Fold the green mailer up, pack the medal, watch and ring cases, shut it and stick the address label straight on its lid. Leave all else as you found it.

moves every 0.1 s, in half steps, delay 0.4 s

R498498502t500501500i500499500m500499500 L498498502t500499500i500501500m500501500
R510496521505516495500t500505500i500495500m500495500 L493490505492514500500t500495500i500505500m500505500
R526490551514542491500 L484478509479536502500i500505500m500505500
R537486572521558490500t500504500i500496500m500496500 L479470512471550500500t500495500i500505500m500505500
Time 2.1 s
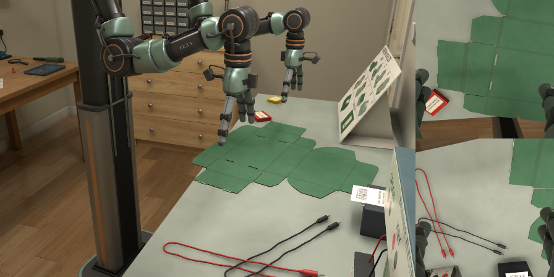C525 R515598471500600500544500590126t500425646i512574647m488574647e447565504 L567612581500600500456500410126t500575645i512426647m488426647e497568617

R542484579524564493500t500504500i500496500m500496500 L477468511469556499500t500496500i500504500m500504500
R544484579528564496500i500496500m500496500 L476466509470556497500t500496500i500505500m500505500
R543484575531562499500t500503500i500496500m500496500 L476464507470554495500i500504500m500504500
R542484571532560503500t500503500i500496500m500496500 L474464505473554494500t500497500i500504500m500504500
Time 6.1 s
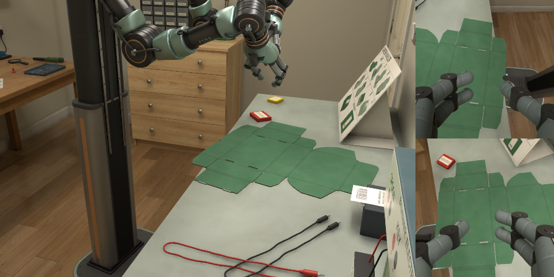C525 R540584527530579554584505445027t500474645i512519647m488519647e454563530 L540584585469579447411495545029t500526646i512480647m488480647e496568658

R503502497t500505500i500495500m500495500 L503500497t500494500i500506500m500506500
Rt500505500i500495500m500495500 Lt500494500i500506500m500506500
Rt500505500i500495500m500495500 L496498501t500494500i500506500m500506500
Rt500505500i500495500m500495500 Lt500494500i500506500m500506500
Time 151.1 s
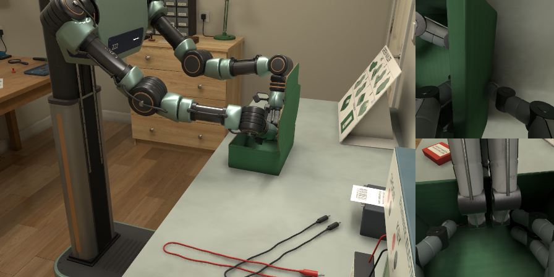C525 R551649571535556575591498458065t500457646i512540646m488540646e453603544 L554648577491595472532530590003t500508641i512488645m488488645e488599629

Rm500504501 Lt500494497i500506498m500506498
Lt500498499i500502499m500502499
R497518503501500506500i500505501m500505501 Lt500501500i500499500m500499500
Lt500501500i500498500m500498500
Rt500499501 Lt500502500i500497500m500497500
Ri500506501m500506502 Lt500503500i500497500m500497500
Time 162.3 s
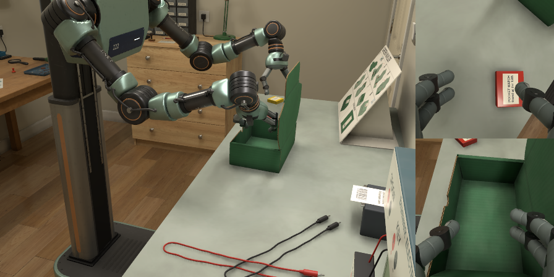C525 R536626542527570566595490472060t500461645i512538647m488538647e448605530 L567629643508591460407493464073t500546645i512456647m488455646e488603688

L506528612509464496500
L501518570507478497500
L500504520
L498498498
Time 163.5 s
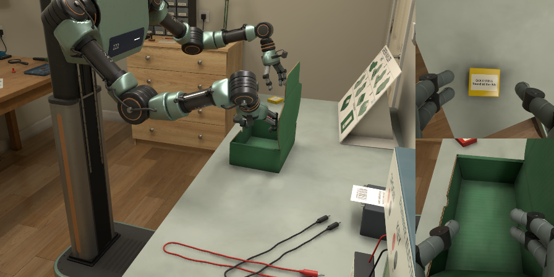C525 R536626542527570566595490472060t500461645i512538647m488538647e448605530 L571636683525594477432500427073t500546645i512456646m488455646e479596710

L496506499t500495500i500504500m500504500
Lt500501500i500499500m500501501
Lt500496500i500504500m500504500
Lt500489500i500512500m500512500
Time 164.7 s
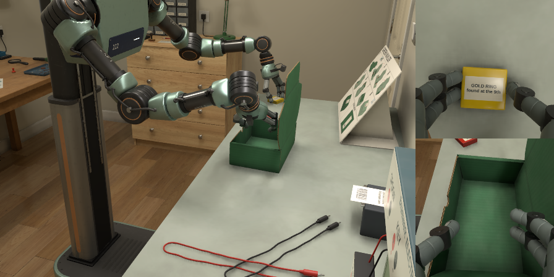C525 R536626542527570566595490472060t500461645i512538647m488538647e448605530 L571650682526594478432501427052t500533646i512465647m488464646e477600707

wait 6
L496480499
L496456499
L498424500t500487496i500511498m500511498
L496404499
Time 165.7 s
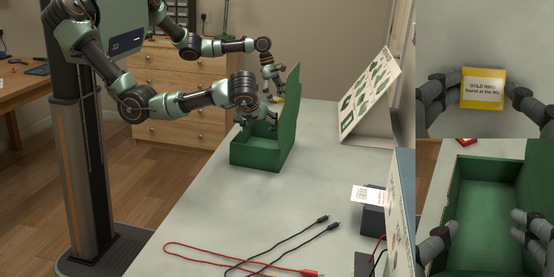C525 R536626542527570566595490472060t500461645i512538647m488538647e448605530 L571650682526594477432501427049t500531645i512466647m488464646e477600707

L496394499
L496404499
L498438500
L498478500
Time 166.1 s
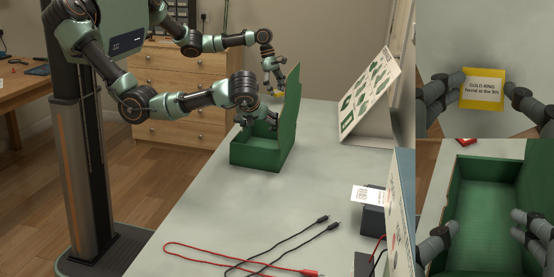C525 R537626542527570566595490472060t500461645i512538647m488538647e448605530 L571639682525594477432500427047t500530645i512470646m488464647e478597709

L498496498
hold
R492498498498502502500
R466496495494518507500
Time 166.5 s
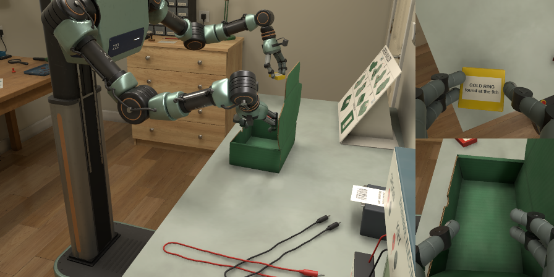C525 R536626542527570566595490472060t500461645i512538647m488538647e448605530 L571623683525594477432500427047t500530645i512469646m488464646e482590713

R436494492491534512500
R418492492489544514500
R412488491491550514500
R406486491493556513500
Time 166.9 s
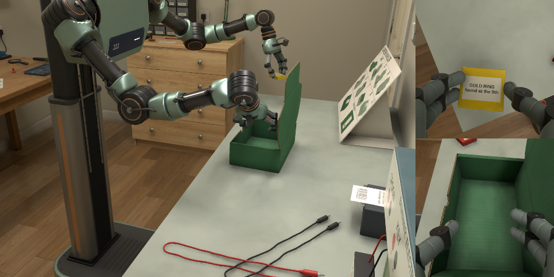C525 R536626542527572564595491470060t500461645i512538647m488538647e448605530 L571623682525594477432500427047t500530645i512469646m488464646e482590713

R399480492494560509500
R395474493496562507500
R393470495502562502500
R400470496504558499500
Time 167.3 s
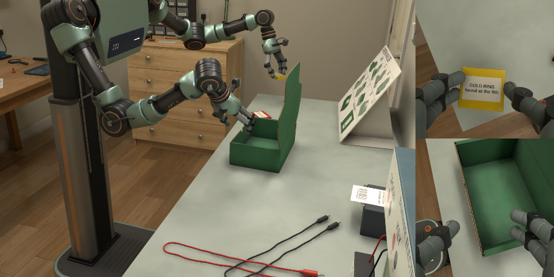C525 R516624539541580544575497434060t500461645i512538647m488538647e428620536 L571623682525594477432500427047t500530645i512469646m488464646e482590713

R437480496504536499500 Lt500488498i500509499m500513498
R480492498502510500500
hold
hold
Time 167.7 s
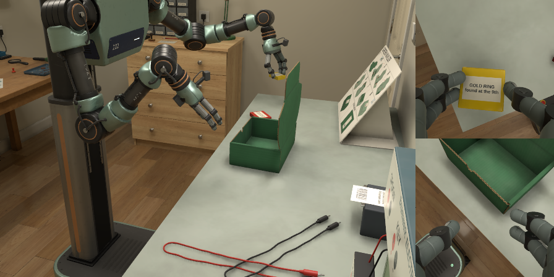C525 R496619538553581524543498410060t500461645i512538647m488538647e413626541 L571623682525594477432500427047t500530645i512469646m488464646e482590712

hold
hold
R496498499 B500497501
B501490503
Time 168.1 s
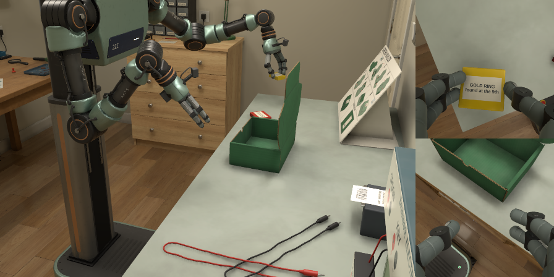C525 R492617538555581519534499406060t500461645i512538647m488538647e406627543 L571623682525594477432500427047t500531645i512470646m488464647e482591712

B502480506
B503469509
B503459511
B504451514
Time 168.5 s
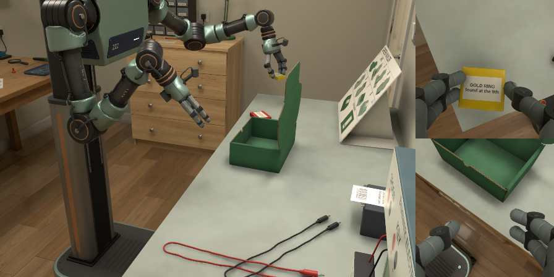C525 R491617538555581520534499406060t500461645i512538647m488538647e406627541 L571623682525594477432500427047t500531645i512470646m488464647e481591711

B505444516
B506439518
B506435519
B507434519
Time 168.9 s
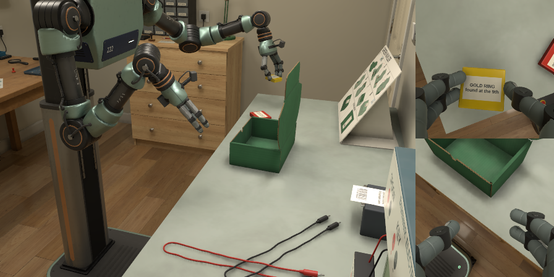C525 R490617524555581521537499407060t500461645i512538647m488538647e403627525 L564623671526594478435500424047t500531645i512470646m488464647e474591698

B507432519
B506433519
B506436518
B506441517
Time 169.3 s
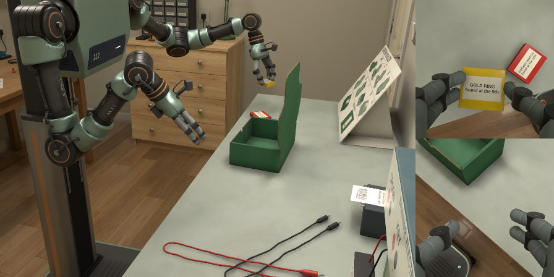C525 R488617502553581525543499410060t500461645i512538647m488538647e402627499 L554623653527594479439500421047t500531645i512470646m488464647e462591675

B505446516
B504453514
B503461511
B502471508
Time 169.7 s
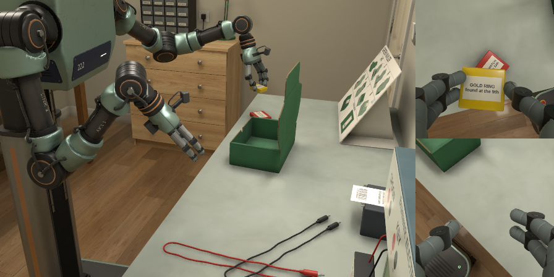C525 R487617479552581528548499412060t500461645i512538647m488538647e402627472 L545623634528594481443500418047t500531645i512470646m488464647e452591651

B502480506
B501491503
hold
hold
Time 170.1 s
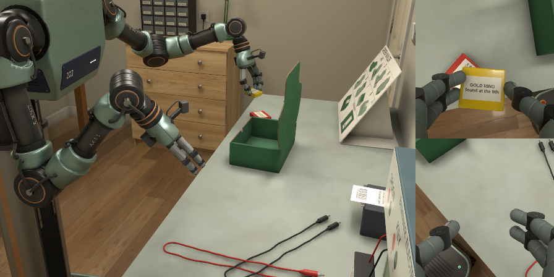C525 R487618466551581530550500414060t500461645i512538647m488538647e402627458 L540623622529594482446500416047t500531645i512470646m488464647e447591638

hold
hold
hold
hold
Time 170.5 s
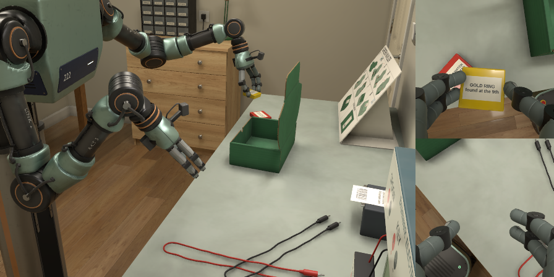C525 R487617464551581530551499414060t500461645i512538647m488538647e402627453 L539623621529594482447500415047t500531645i512470646m488464647e445591634

hold
hold
L503490460502524498500
L506484417504550499500
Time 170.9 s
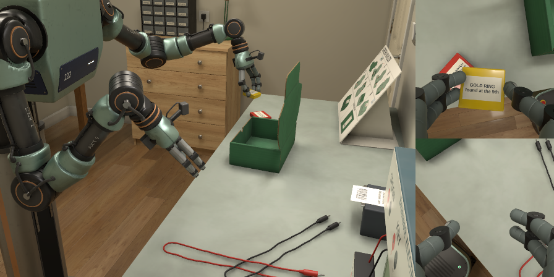C525 R487617464551581530551499414060t500461645i512538647m488538647e402627453 L539623621529594482447500415047t500531645i512470646m488464647e445591634

L511484396505560497500
L513488396505560497500
L510492398503558497500
L508496399501560496500
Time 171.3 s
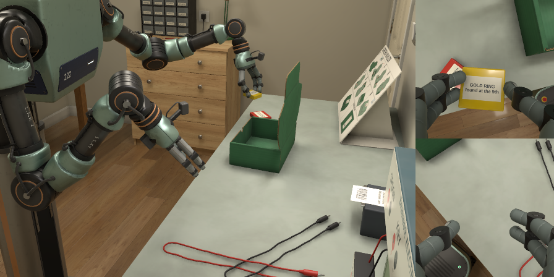C525 R487617464551581529551499414060t500461645i512538647m488538647e402627453 L539622615527594479437501423047t500531645i512470646m488464647e447592632

L506502399501560496500
L506506397501560494500
L505508401501558494500
L504510398499560494500
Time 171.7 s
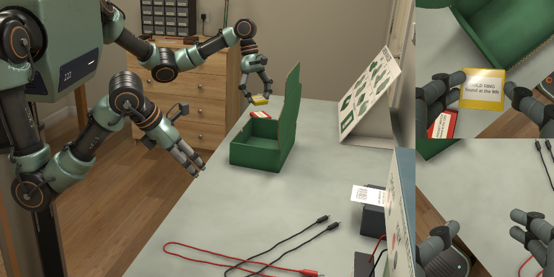C525 R487617464551581530551499414060t500461645i512538647m488538647e403627453 L542621590517594471407505463047t500531645i512470646m488464647e460599612

L502512400500560492500
L499512412500554492500
L498506444499532496500
L496500479498512498500
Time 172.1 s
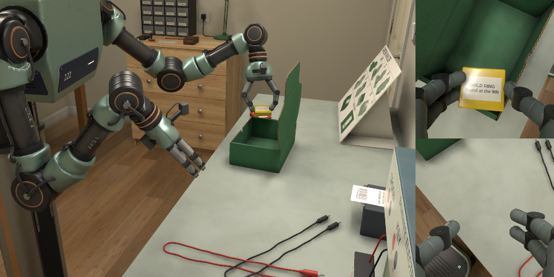C525 R487617464551581530551499414060t500461645i512538647m488538647e402627453 L543622571507594466400508501047t500531645i512470646m488464647e465601598

hold
hold
hold
hold
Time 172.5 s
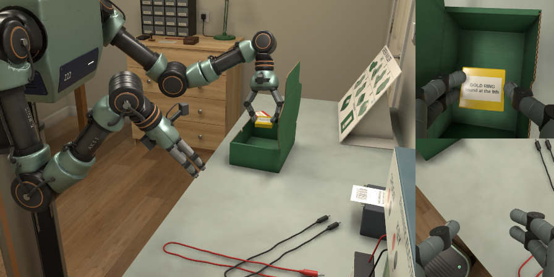C525 R487618464551581530551500414060t500461645i512538647m488538647e402627453 L542625555500594465406513532047t500531645i512470646m488464647e469602583

L500498500
hold
hold
hold
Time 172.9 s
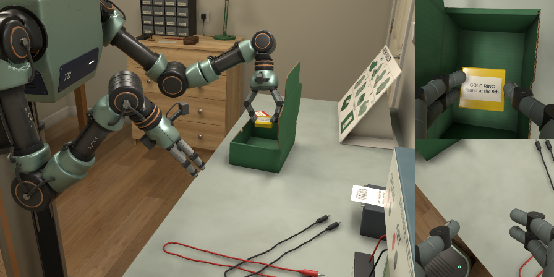C525 R487617464551581530551499414060t500461645i512538647m488538647e402627453 L542625555501593464406513532047t500531645i512470646m488464647e469602583

L507528497503502507500
L513558495503506513500
L510572494502506511500
L502570498
L496564501
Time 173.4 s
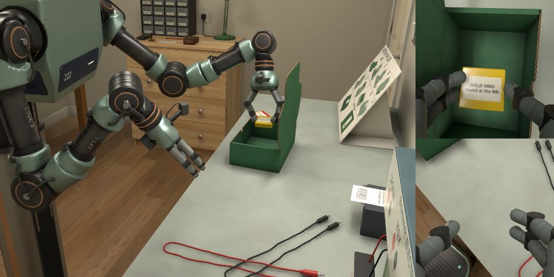C525 R487617464551581530551499414060t500461645i512538647m488538647e402627453 L543625555501593464406513532047t500531645i512470646m488464647e469602583

L496554501t500487497i500507499m500513497
L496542499
L498528500
L498514500
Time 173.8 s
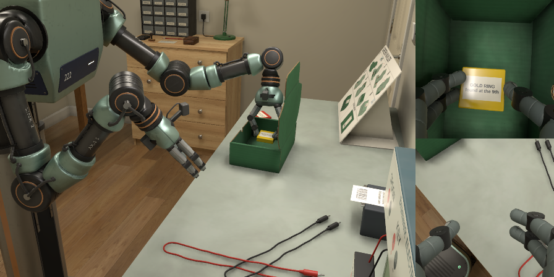C525 R488618464551581530551500414060t500461645i512538647m488538647e402627453 L545639555493594466407506535047t500531645i512470646m488464647e471600580

hold
hold
hold
Lt500493499i500504500m500506499
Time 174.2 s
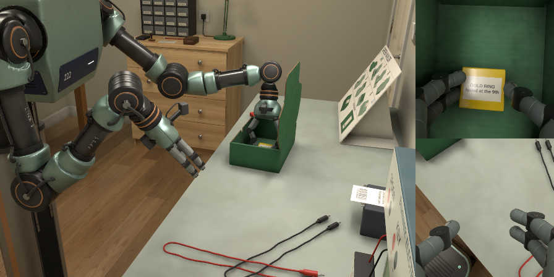C525 R487617464551581530551499414060t500461645i512538647m488538647e402627453 L545649555493594466407507535046t500531646i512470646m488464646e469602580

Lt500499500i500500501m500499500
Lt500501500i500498500m500498500
Lt500502500i500497500m500497500
Lt500503500i500495501m500497500
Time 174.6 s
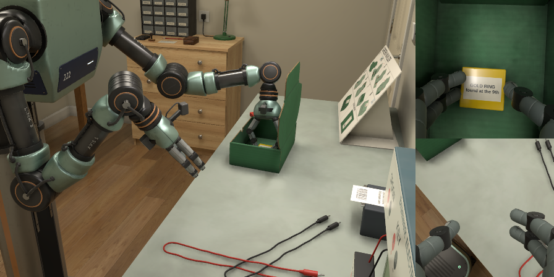C525 R487617464551581530551499414060t500461645i512538647m488538647e402627453 L545649555494594465407507535047t500531646i512470646m488465646e469602580

Lt500506500i500493501m500496500
Li500492501m500499500
Li500493501
Li500494501
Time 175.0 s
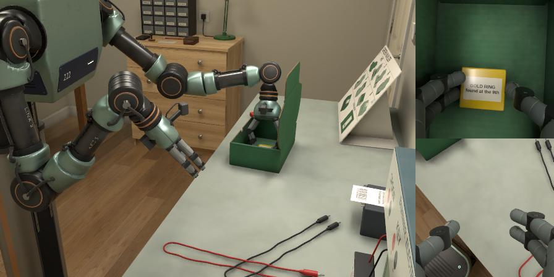C525 R487617464551581530551499414060t500461645i512538647m488538647e402627453 L545649555494594465407507535051t500534646i512469645m488461646e469602580

Li500496501m500502500
L496490499t500502500i500501501m500503500
L498470500i500502500
L498444500i500503500
